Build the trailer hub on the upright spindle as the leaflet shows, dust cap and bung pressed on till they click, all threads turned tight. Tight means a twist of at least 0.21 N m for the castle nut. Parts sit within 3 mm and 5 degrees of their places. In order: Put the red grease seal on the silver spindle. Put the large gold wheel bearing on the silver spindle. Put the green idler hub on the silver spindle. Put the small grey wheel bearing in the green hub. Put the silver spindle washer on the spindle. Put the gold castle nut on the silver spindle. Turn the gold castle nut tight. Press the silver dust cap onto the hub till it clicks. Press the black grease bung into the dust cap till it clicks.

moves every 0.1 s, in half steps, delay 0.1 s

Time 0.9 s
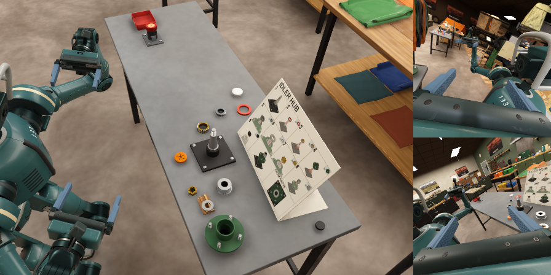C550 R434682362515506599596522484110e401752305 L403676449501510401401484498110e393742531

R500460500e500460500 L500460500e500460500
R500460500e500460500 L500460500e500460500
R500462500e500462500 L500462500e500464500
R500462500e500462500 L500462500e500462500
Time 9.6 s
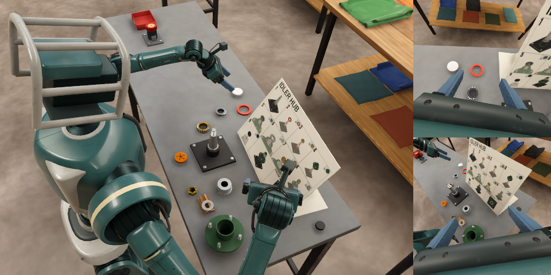C550 R545694372516569570598500478110e511716295 L528734518565575510515500401079e420711510

L546596514501502504500
L546592516501502504500
L544588515499502506500
L534566511499502504500
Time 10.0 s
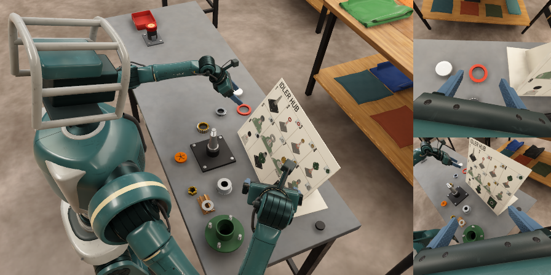C550 R545694372516569570598500478110e511716295 L539755521561578508513500401079e431717504

L521540507
L509518504
hold
hold
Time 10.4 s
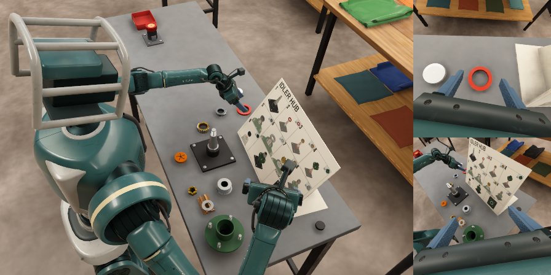C550 R545694372516569570598500478110e511716295 L544766523560580507512500401079e438718499

hold
L504508501
L508518502
L514528502
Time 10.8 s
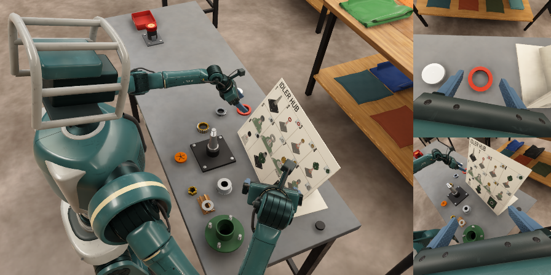C550 R545694372516569570598500478110e511716295 L544767523560580507512500401079e438718499

L514536503
L510532502
L502522500
L500510500
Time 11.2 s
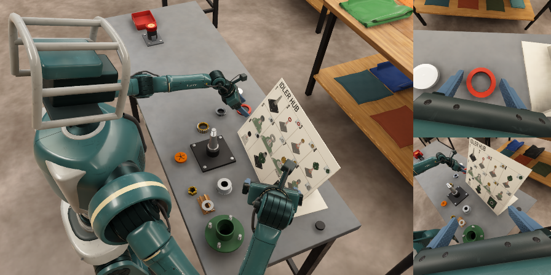C550 R545694372516569570598500478110e511716295 L547774523560580507512500401079e443719496

hold
hold
L500500500500500502460
L500500500500500502460
L500500500500500500460
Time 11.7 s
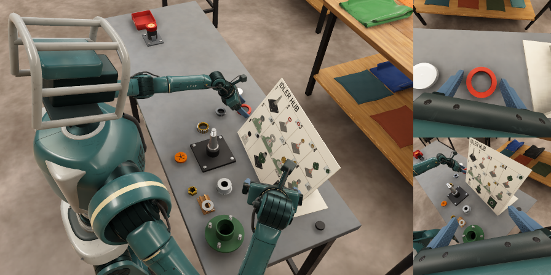C550 R545694372516569570598500478110e511716295 L546775523560580507512500401079e443719495

L500500500500500500460
L500500500500500500490
L500500500500500500490
L500498500500500500490
L500484500
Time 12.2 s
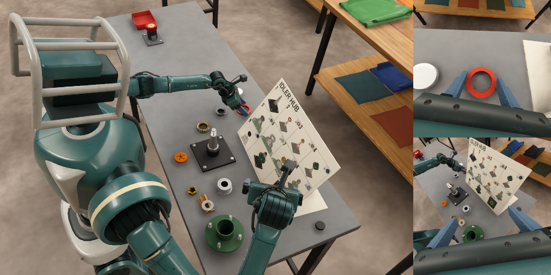C550 R545694372516569570598500478110e511716295 L546775523560580507512500401062e443719495

L499466496
L486446480500502500500
L475434459500506500500
L465432442500508500500
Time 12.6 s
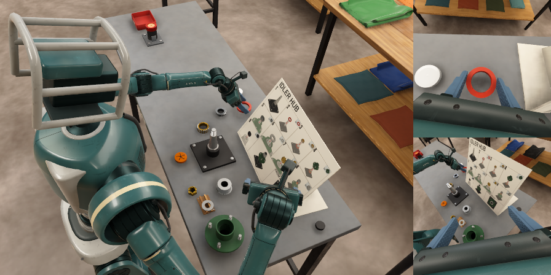C550 R545694372516569570598500478110e511716295 L545768521560580507512500401062e440718498

L460436430498510500500
L457436425498510500500
L459436428500510500500
L459438428500510502500
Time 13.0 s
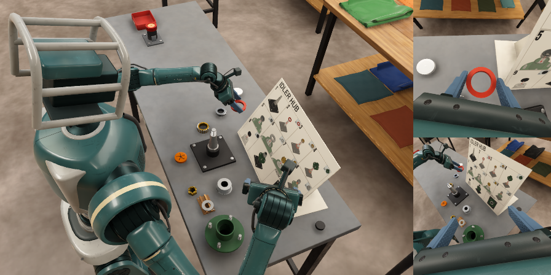C550 R545694372516569570598500478110e511716295 L537753507561580503505500400062e429717504

L457438425498510501500
L457440425498512500500
L458444423500512500500
L454458420500510502500
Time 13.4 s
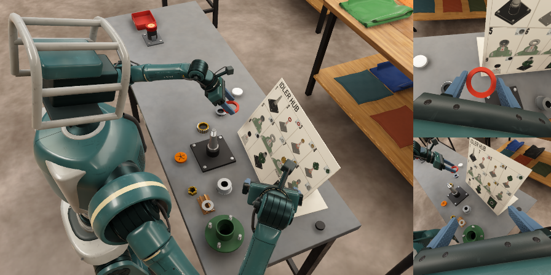C550 R545694372516569570598500478110e511716295 L528739491561579499498500400062e423715507

L452472413500510502500
L450492413498510500500
L453506418498510500500
L464508439500508502500
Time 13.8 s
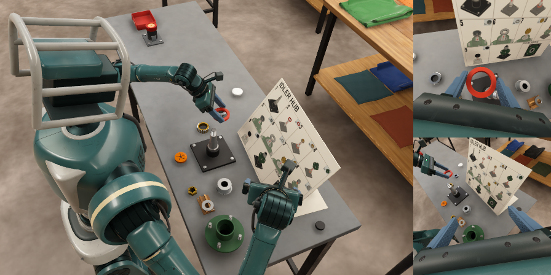C550 R545694372516569570598500478110e511716295 L517733472560580494490500400062e421715508

L479506460
L490504481500502500500
hold
hold
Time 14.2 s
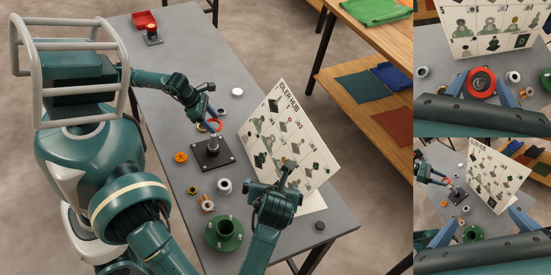C550 R545694372516569570598500478110e511716295 L512735463560580492487500401062e421717507

hold
L501512494
L502528490
L503546495
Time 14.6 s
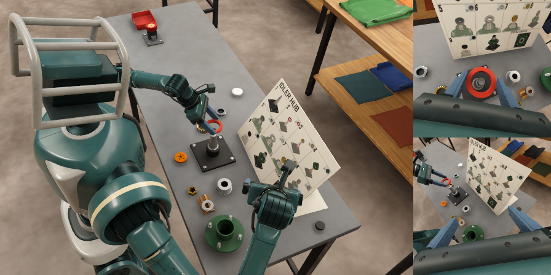C550 R545694372516569570598500478110e511716295 L512737462560580492486500401062e421718506

L502558499
L498566500
L498566500
L500562500
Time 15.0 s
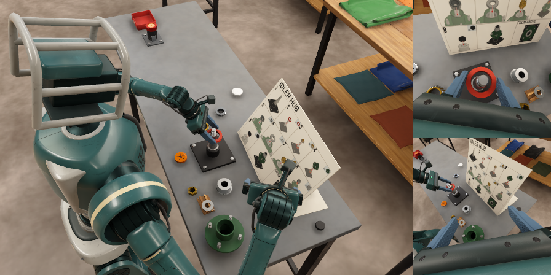C550 R545694372516569570598500478110e511716295 L512750462559580492486500401062e417722504

L500554500498500500500
L500540500
L500528500
L500522498
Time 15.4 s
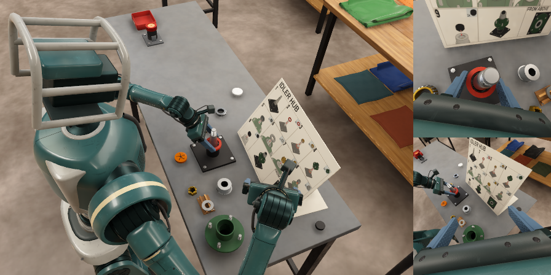C550 R545694372516569570598500478110e511716295 L512761462560580491486500401062e414726502

L500518500
L499512498
hold
hold
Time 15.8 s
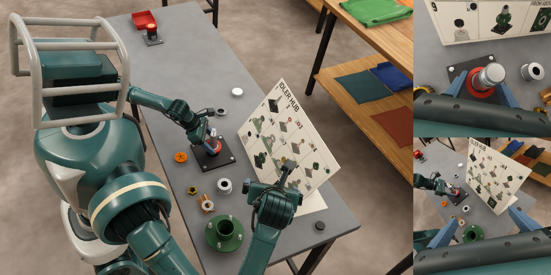C550 R545694372516569570598500478110e511716295 L512764462560580492486500401062e413727501

L500502500500500500513
hold
hold
hold
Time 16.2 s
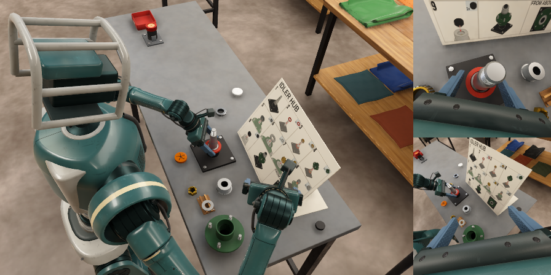C550 R545694372516569570598500478110e511716295 L512764462560580492486500401075e413727501

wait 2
L489492501
L472482503
L449468508
L433458512500500502500
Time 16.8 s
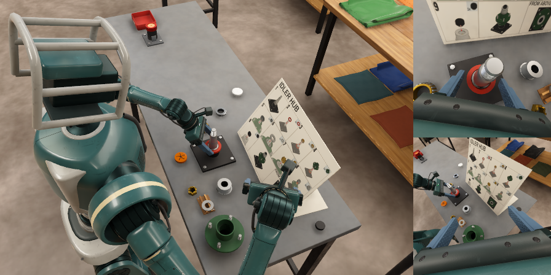C550 R545694372516569570598500478110e511716295 L509762462560580492486500401075e410726502

L436466525501498511500
L451482539501496519500
L477502552501496527500
L498518557502494533500
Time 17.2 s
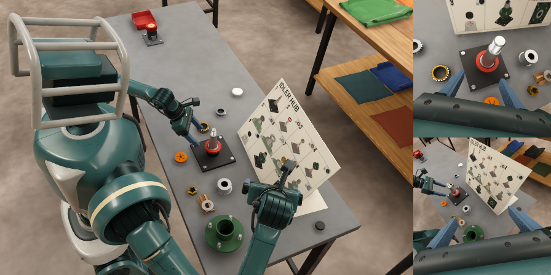C550 R545694372516569571598500478110e511716295 L496755467554584493488500401075e401718508

L508524558503494536500
L509524556503494536500
L508522558503492536500
L508520558504492534500
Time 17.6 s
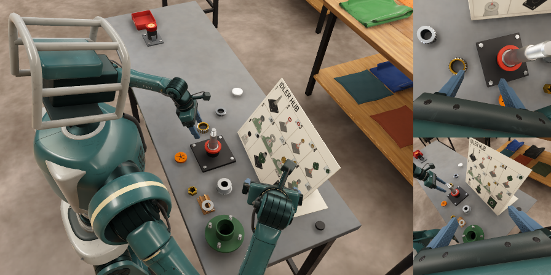C550 R545694372516569570598500478110e511716295 L496759480531595496493499400075e410716509

L507520553502494532500
L506520551503494530500
L505514538502496523500
L504508526502498515500
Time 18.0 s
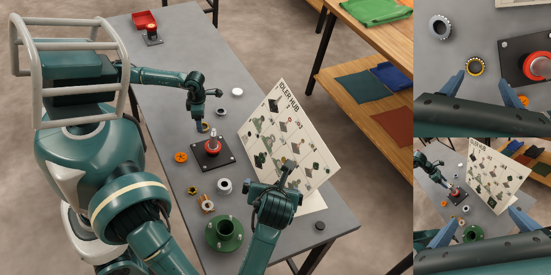C550 R545694372516569570598500478110e511716295 L498764492507600499498499400075e421715508

L503504513502498507500
hold
hold
L502514499500498500495
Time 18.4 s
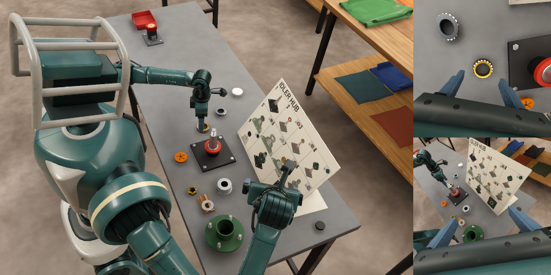C550 R545694372516569570598500478110e511716295 L499765495500600500500500400075e425715507

L508528500500496500500
L510538501500494500500
L508540500
L504536499
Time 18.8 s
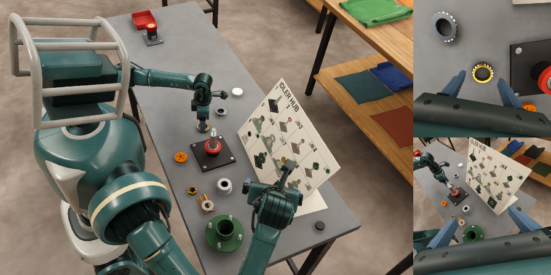C550 R545694372516569570598500478110e511716295 L500770496500600500503500400070e426716506

L500526498
L500514498
L500504500
hold
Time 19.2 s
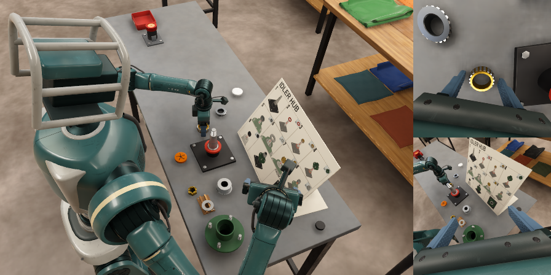C550 R545694372516569570598500478110e511716295 L500776495500600500503500400070e426718504

hold
L500500500500498500495
hold
hold
L500500500500500500495
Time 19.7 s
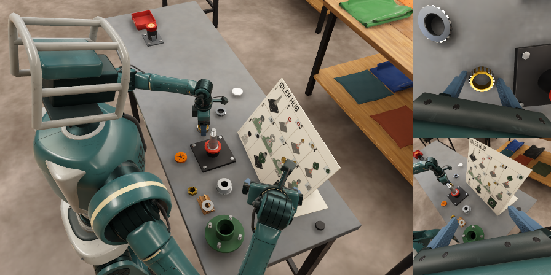C550 R545694372516569570598500478110e511716295 L500776495500600500504500400065e426719504

hold
L500500500500500500495
hold
L500500500500500500495
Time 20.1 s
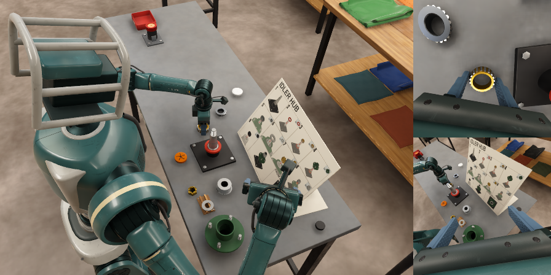C550 R545694372516569570598500478110e511716295 L500776495500600500504500400057e426719504

hold
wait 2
L500498500
L500496500
L500494500
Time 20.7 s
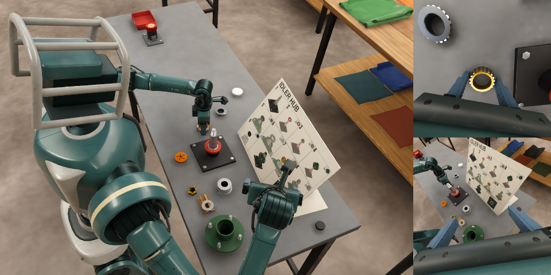C550 R545694372516569570598500478110e511716295 L500776495500600500504500400056e426718504

L500494500
L500494500500500500505
L500492500
L500492500
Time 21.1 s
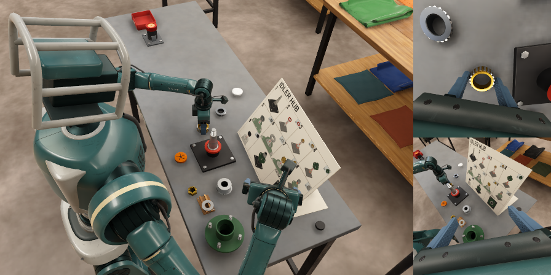C550 R545694372516569570598500478110e511716295 L500775495500600500504500400055e426718505

L502492500
L502490500
L500492500
hold
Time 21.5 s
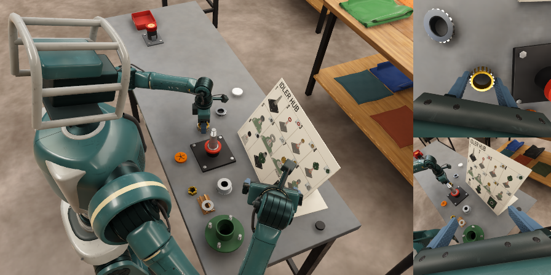C550 R545694372516569570598500478110e511716295 L501773495500600500504500400055e426718505

hold
hold
L499490496500502500507
L497480489
L494462482
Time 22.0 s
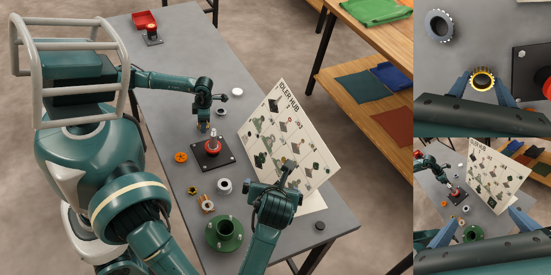C550 R545694372516569570598500478110e511716295 L500772495500600500503500400055e426717505

L493444471
L491426463
L491414454500502500500
L494408449e524462512
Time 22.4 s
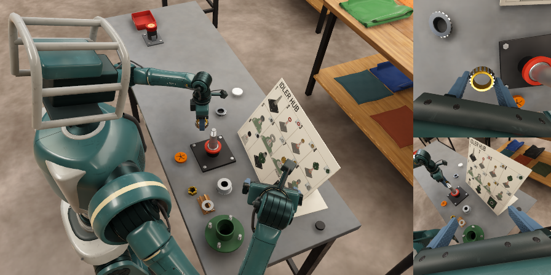C550 R545694372516569570598500478110e511716295 L499760489500600500503500400055e426715507

L500408444500502502500e535438517
L505414439500504502500e544428513
L510428435e548430506
L509458432e546440499
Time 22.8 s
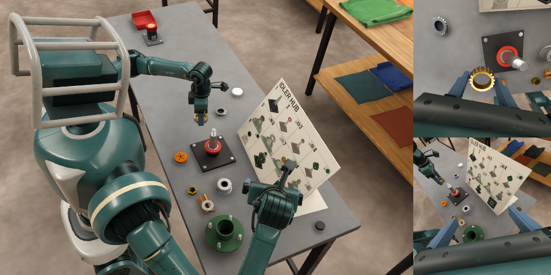C550 R545694372516569570598500478110e510715295 L499741477500600501501501400055e433703510

L504488435e535470492
L499504454498502500500e521496491
L499506471
L501504488
